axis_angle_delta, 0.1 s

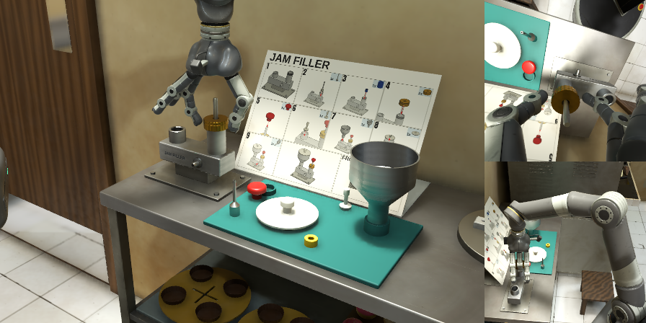R 596 57 165, -2 2 -100, -71 70 3, 64, tips 0 -45 176, 30 124 157, 0 42 178, -30 125 157. Base. Camera 261 -991 562, 32 85 -41, 93 -36 -1

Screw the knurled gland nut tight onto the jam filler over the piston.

position: 0.1 0.0 0.0; rotation: 0.00 0.09 -1.00 0.5; gripper: 6.2; thumb: 0.0 0.1 0.0; index: 0.0 0.0 0.0; middle: 0.0 0.0 0.0; ring: 0.0 0.0 0.0
base: 0.0 0.0 0.0
